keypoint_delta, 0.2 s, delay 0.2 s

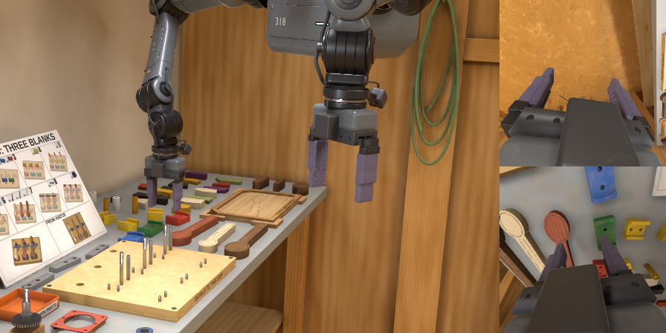R -202 503 1799, 0 100 0, -94 0 35, 60. L 149 262 1074, 0 100 0, -59 0 81, 94. Base. Camera 1456, 1 22 98, 100 -4 0

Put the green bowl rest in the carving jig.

R463522538500499499501500500 L500500500500500500500500500 B500500500
